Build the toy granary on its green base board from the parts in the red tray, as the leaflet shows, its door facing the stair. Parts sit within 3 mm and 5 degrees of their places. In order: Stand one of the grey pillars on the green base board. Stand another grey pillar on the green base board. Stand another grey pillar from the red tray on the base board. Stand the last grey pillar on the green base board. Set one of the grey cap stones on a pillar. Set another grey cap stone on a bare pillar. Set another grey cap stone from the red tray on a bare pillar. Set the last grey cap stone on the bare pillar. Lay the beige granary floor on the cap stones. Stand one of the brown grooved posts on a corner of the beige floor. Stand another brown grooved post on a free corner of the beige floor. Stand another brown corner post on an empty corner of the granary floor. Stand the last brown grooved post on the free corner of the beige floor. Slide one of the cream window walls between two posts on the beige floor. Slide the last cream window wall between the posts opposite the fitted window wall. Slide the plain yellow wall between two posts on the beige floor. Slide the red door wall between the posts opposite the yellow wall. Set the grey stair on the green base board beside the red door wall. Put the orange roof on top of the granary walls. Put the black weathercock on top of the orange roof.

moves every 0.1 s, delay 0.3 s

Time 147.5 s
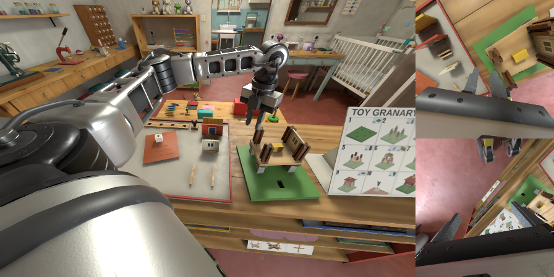C543 R587526244500600500427500569110e595484173 L534576345500600500568500427026e462530340 E543543

L456523509500529501500
L464529507500527500500
L474531506500524500500
L486529503500519501500
L494523501500513501500
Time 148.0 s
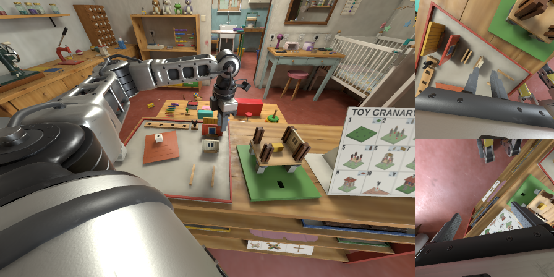C543 R587526244500600500427500569110e595484173 L508583350500600501521501402026e437533337 E543543

L498516501500506500500
L500509501
L500504500
hold
hold
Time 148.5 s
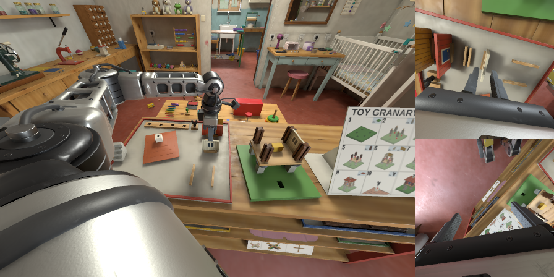C543 R587526244500600500427500569110e595484173 L500596352500600500491500400026e430536334 E543543

hold
L500507500
L500514500
L500519500499501500500
L501519499
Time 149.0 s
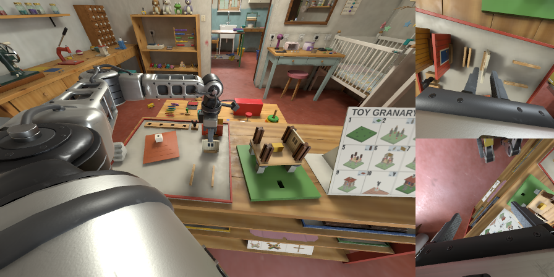C543 R587526244500600500427500569110e595484173 L500598352500600500491500400026e430537334 E543543

L500515499500500500500
L500509500e500500500
L500505501e502497501
Le500499500
L500500500
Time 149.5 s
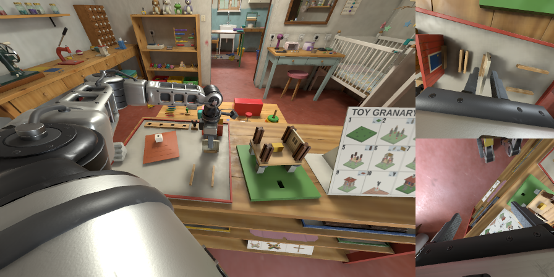C543 R587526244500600500427500569110e595484173 L500607351500600500490500400026e431539334 E543543

hold
hold
L500499500500500500474
hold
hold
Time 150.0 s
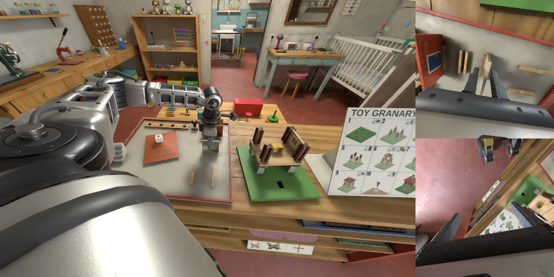C543 R587526244500600500427500569110e595485173 L500608352500600500490500400026e431539334 E543543

hold
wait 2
L500494500
L501486499500501500500
L506478498500507499500
L513472496500514499500
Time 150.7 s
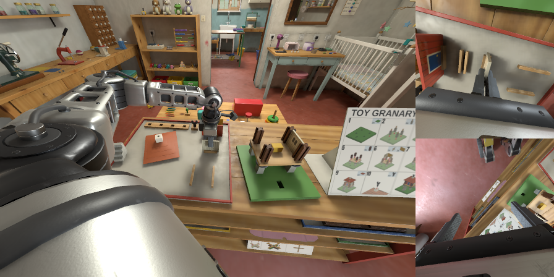C543 R587526244500600500427500569110e595485173 L500608352500600500490500400005e431539334 E543543

L524468492500523499500
L533467489499530499500
L537467487499533499500
L538467487499534498500e532490508
L538467487498534498500e536487507
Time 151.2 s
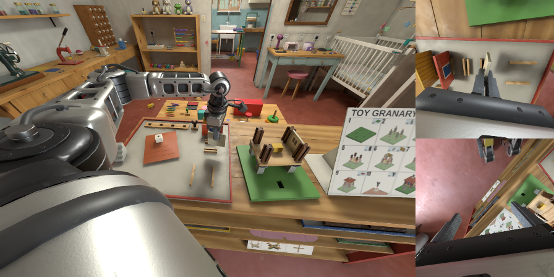C543 R587526244500600500427500569110e595485173 L506596350502600500470500404005e434537336 E543543

L538467487498534499500
L538468486498534499500
L537468486498533498500
L534471487499530499500
L531476489499527499500
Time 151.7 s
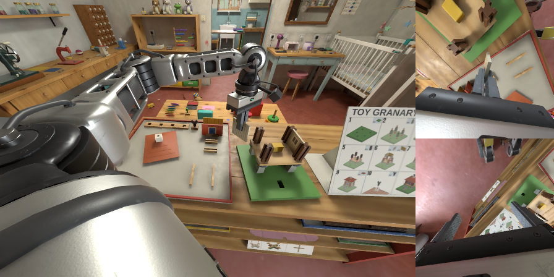C543 R587526244500600500427500569110e595484173 L526577343503600496419499441005e453531340 E543543

L525488491499521499500
L518498494499515500500
L510505497499508500500
L503507499
L500505500
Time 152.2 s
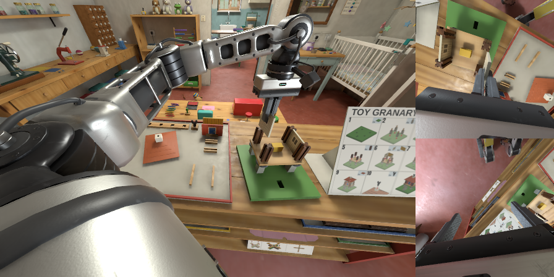C543 R587526244500600500427500569110e595484173 L544564336501600491400500492005e472525338 E543543

hold
hold
hold
L500502500501500500500
L500505501
L499506501
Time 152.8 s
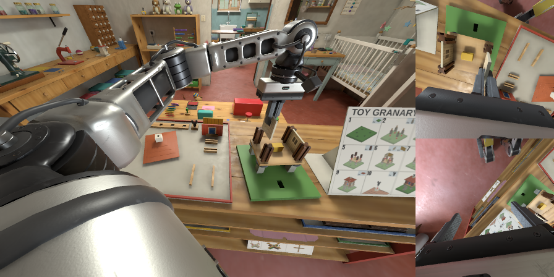C543 R587526244500600500427500569110e595484173 L546566335500600491400500496005e475526338 E543543

L499506500
L500506500
L500505500
L500503501
L500502502501500500500
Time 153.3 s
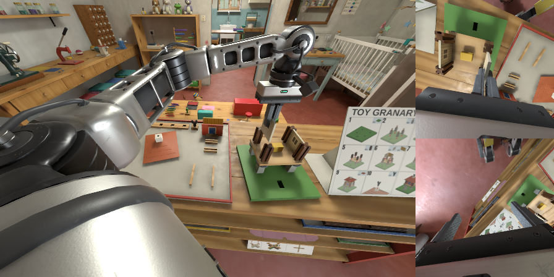C543 R587526244500600500427500569110e595484173 L546568335500600491400500496005e475527338 E543543

L500502501503500500500
L500503499505501500500
L500503498505501500500
L500504498505500500500
L500504498
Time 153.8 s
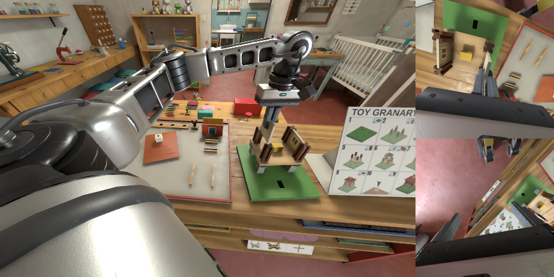C543 R587526244500600500427500569110e595484173 L546570336500600494400500497005e475528338 E543543

L500504498
L500503499
hold
hold
L500507500
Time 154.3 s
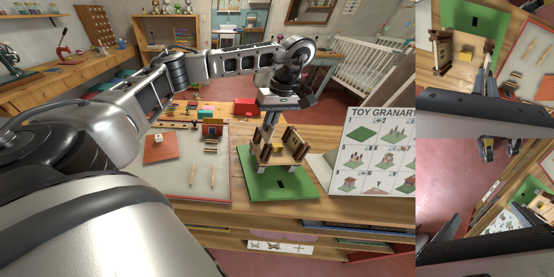C543 R587526244500600500427500569110e595484173 L546572335500600500400500497005e474528338 E543543

L501515500500500501500
L501523500
L500526500
L499524500
L500519500
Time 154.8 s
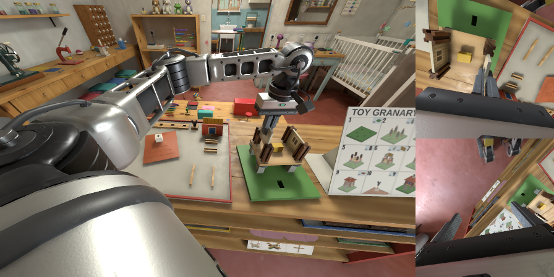C543 R587526244500600500427500569110e595484173 L546577335499600500400499497005e475530338 E543543

L500512500
L500507500
hold
L500501500
hold
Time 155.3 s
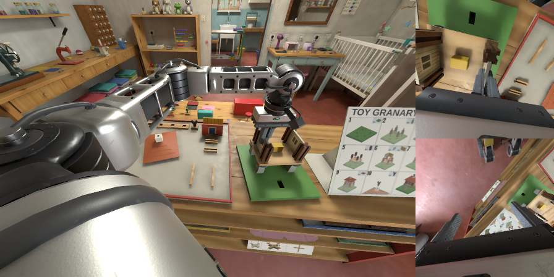C543 R587526244500600500427500569110e595484173 L546586335499600500400499497005e474535338 E543543

hold
L500501500500499500515
hold
hold
hold
hold
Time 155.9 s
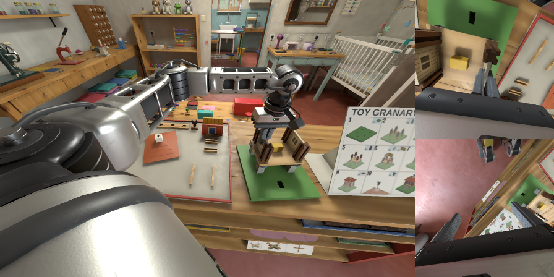C543 R587526244500600500427500569110e595484173 L546587335499600500400499497005e474535338 E543543

hold
hold
L500491500
L499481501500499500500
L495472507500494500500
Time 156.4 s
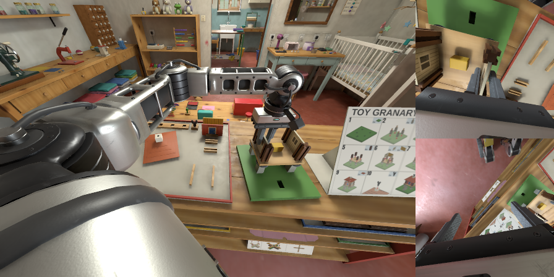C543 R587526244500600500427500569110e595484173 L546587335499600500400499496020e474535338 E543543

L489470516500486500500
L479482528500479500500
L472497538500474500506
L469508542500472500500
L469512542500472500500
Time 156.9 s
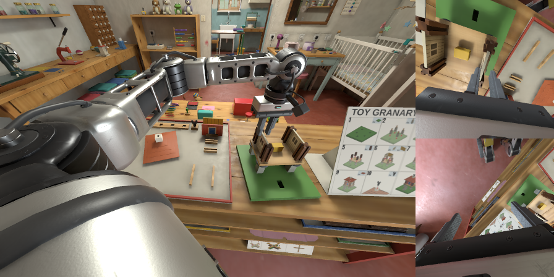C543 R587526244500600500427500569110e595484173 L544577338500600500401500486020e472531338 E543543

L470514541500472500500
L470514542501472500500e480501500
L470514542501472500500
L469514541500472500500
L469515541500472500500
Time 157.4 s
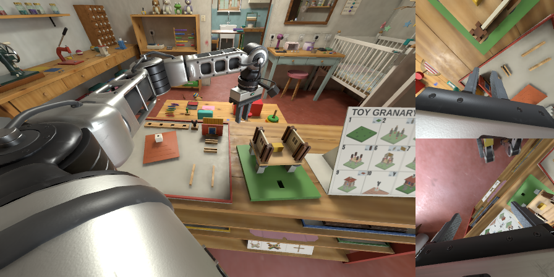C543 R587526244500600500427500569110e595484173 L528580359500600499420499439026e459532340 E543543

L470515541501472500500
L474516537501475500500
L477517531500478500500
L484518522500483500500
L491517513501488501500
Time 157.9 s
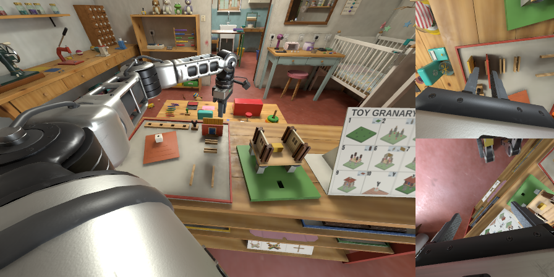C543 R587526244500600500427500569110e595484173 L513587380500600500458500409026e453534340 E543543

L496514506501494501500
L499509502
hold
hold
hold
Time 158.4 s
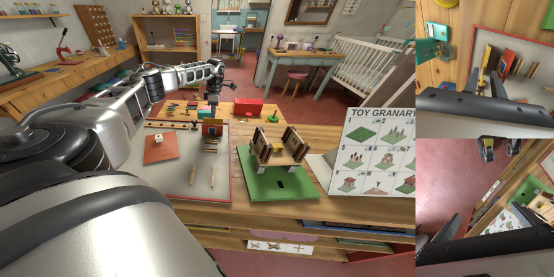C543 R587526244500600500427500569110e595484173 L504597393499600500490500401026e455538339 E543543

L500507500500500499500
L501514499500499499500
L500519499
L501519500
L500515500
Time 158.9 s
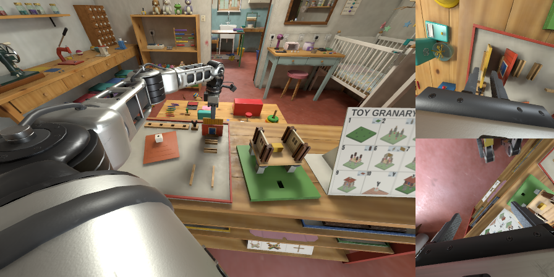C543 R587526244500600500427500569110e595484173 L504599393500600500490500401026e455538339 E543543

L500509500
L499505500
hold
hold
L500499500500500500474
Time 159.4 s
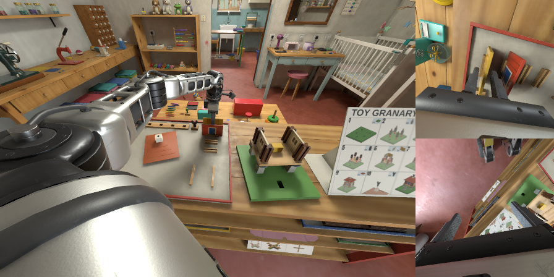C543 R587526244500600500427500569110e595484173 L504607392500600500491500400026e456542339 E543543

hold
hold
hold
hold
hold
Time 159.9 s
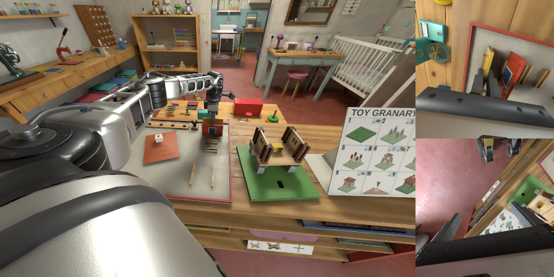C543 R587526244500600500427500569110e595484173 L504608392500600500491500400005e456542339 E543543

L500494500
L501486500
L502476499
L505469496500499500500
L513464490500498499500
L521462483500498499500
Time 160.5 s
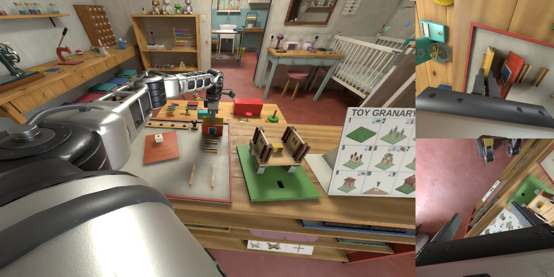C543 R587526244500600500427500569110e595484173 L504606392500600500491500400005e456541339 E543543

L528465477500498499500
L533470473499498499500
L535475471499498499500
L537477471500498499500
L538480470500498499500
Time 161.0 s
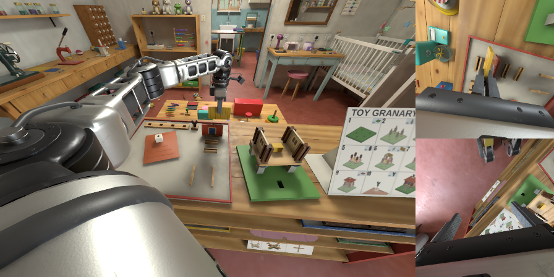C543 R587526244500600500427500569110e595484173 L512586386502600501494501400005e455534340 E543543

L538482469500497499500
L538484469500497499500
L538483469500498499500
L538483469499498499500e528489494
L538484470499498498500
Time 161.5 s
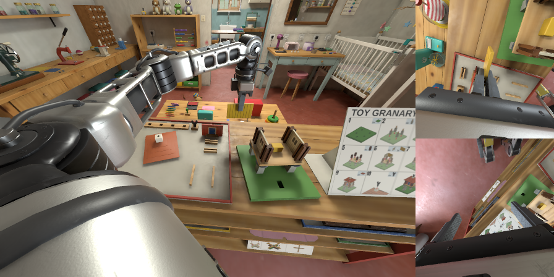C543 R587526244500600500427500569110e595484173 L532575369503600501498501400005e465530339 E543543

L535486472500498498500
L531488475500498499500
L524494481
L518500486500499499500
L509504493
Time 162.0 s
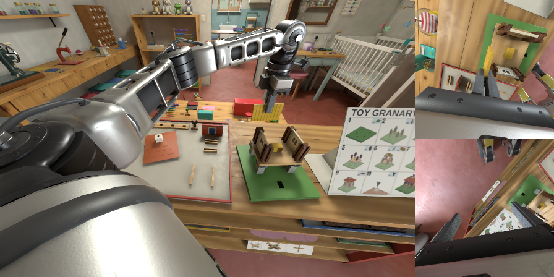C543 R587526244500600500427500569110e595484173 L552566353506600500502500400005e480525336 E543543

L503506498
hold
hold
hold
hold
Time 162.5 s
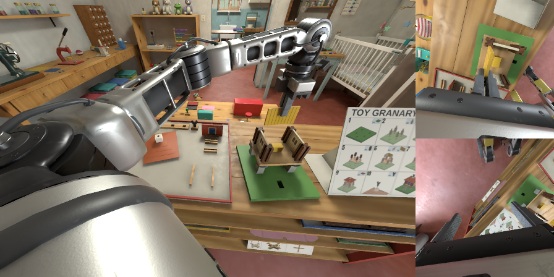C543 R587526244500600500427500569110e595484173 L560566347507600500504500400005e487525334 E543543

L500503499
L499505499500500501500
L499506500
L500505500
L500506500
L500505500
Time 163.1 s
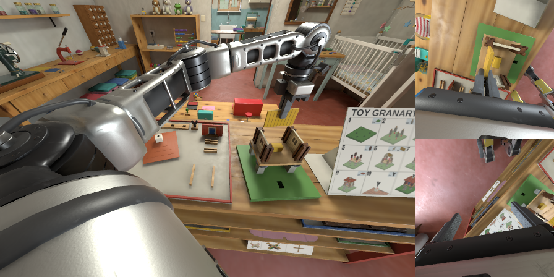C543 R587526244500600500427500569110e595484173 L560567346506600500504500400005e487525334 E543543

L499503500
L498502500
L499502500500500502500
L500503500500500503500
L502504500500500504500
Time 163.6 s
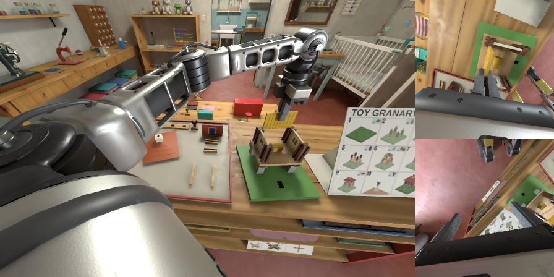C543 R587526244500600500427500569110e595484173 L560570346506600500504500400005e487527334 E543543

L502505500500500504500
L502504500
L501504500
L500503500
hold
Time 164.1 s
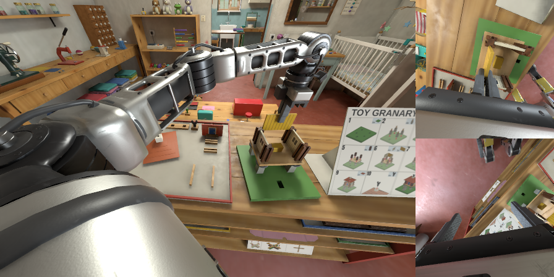C543 R587526244500600500427500569110e595484173 L560572346500600500504500400005e490527332 E543543

hold
L501507500
L501515500499500500500
L501522500
L500525501
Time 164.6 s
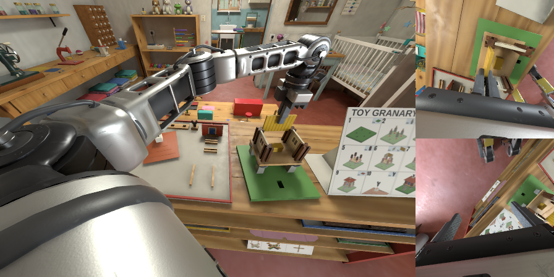C543 R587526244500600500427500569110e595484173 L561573346500600500504500400005e490527332 E543543

L500524500
L500519500
L500512500
L500507500
hold
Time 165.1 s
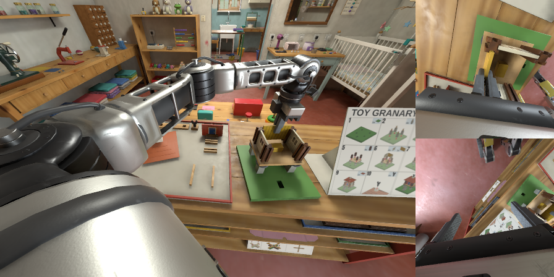C543 R587526244500600500427500569110e595484173 L561585346500600499504499400005e490533332 E543543

hold
hold
hold
L500501500500500501515
hold
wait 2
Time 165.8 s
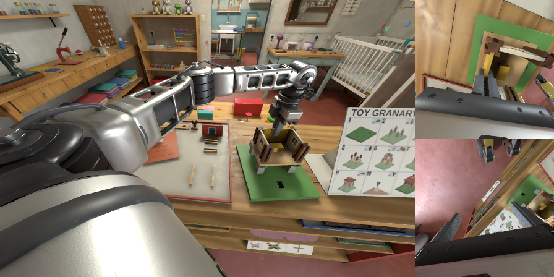C543 R587526244500600500427500569110e595484173 L561587346500600500504500400005e490534332 E543543

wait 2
L500491500
L499481501
L495471503500501499500
L488467506500502500500
L474477514500502500500
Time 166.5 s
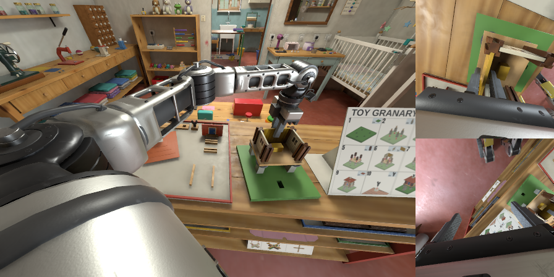C543 R587526244500600500427500569110e595484173 L561586346499600500504500400020e491534332 E543543

L462492521500503500506
L457505525500503500500
L457512524500503500500
L458517523500503500500
L458518523500503500500
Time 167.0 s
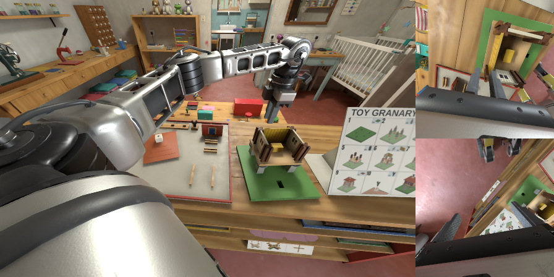C543 R587526244500600500427500569110e595484173 L553574351500600500501500400021e481529336 E543543

L458519523500503500500
L459519523500503500500
L459519523500502500500
L459518522500502500500
L462518521500503500500
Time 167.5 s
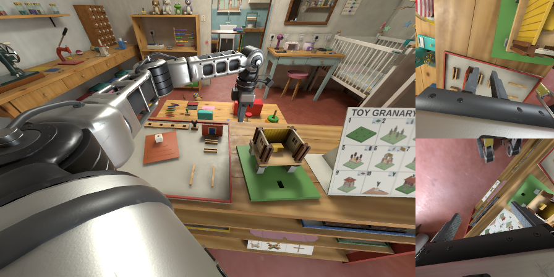C543 R587526244500600500427500569110e595484173 L527583365500600500495500400026e460533340 E543543

L467517518
L476516513500502500500
L485514509
L492511505
L498508502
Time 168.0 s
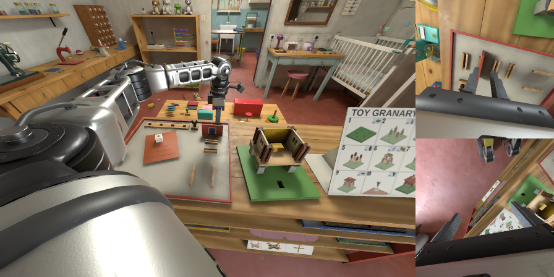C543 R587526244500600500427500569110e595484173 L508592376501600500490500400026e445536339 E543543

L500504500
hold
hold
L500507499500499501500
L500514498
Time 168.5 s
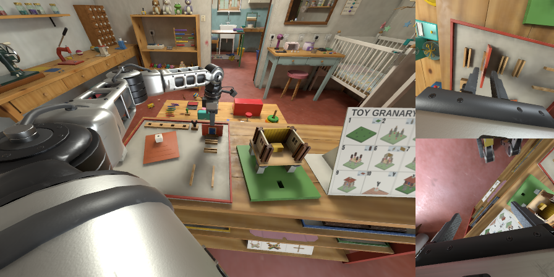C543 R587526244500600500427500569110e595484173 L503598379501600500489500401026e443538338 E543543

L500519499500499501500
L500519500
L500515500
L500510500
hold
